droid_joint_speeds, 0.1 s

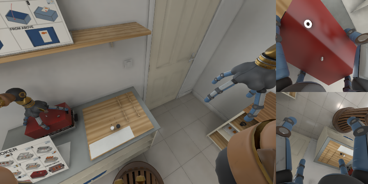R joints 104 95 -64 136 113 -104 -54, 356 -478 530, 0 0 -100, 0 100 0, 195, tips 0 -110 179, 109 0 179, 0 109 179, -109 0 179. L joints 79 90 -115 87 92 -65 28, 582 659 164, 0 -1 -100, -94 -34 1, 174, tips 0 97 179, 141 0 161, 0 -96 179, -142 0 161. Torso joints 523. Base. Camera 113 -7 905, 66 -8 -75, -12 -99 0

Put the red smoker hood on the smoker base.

[0.00, 0.05, 0.09, -0.04, 0.09, -0.03, 0.00, 0.00, 0.000, 0.000, 0.000, 0.000, 0.000, 0.000, 0.000, 0.000, 0.000, 0.000, 0.000, 0.000, -0.03, -0.01, -0.08, -0.04, 0.01, 0.08, -0.01, 0.19, 0.000, 0.000, 0.000, 0.000, 0.000, 0.000, 0.000, 0.000, 0.000, 0.000, 0.000, 0.000, -0.039, 0.000, 0.000, 0.00]
